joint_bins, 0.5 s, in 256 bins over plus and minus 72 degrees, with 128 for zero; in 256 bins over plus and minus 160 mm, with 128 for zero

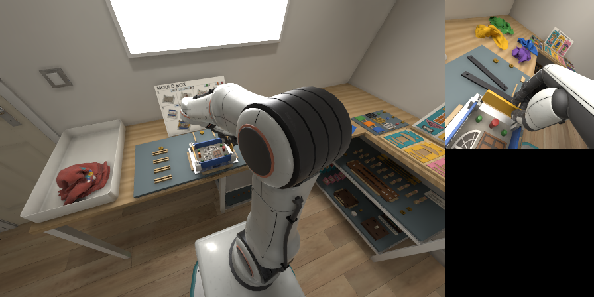R joints -9 3 118 -71 86 96, 520 -91 123, 5 -11 -99, -1 -99 11, 0, tips 21 56 176, 34 77 178, 9 78 178, -14 61 79, -31 59 72. Torso joints 403. Base. Camera 16 130 669, 64 -23 -74, -34 -94 0

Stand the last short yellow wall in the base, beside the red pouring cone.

127 128 132 127 125 134 0 128 128 128 128 128 128 128 128 128 128 128 128 128 128 128 128 128 128 128
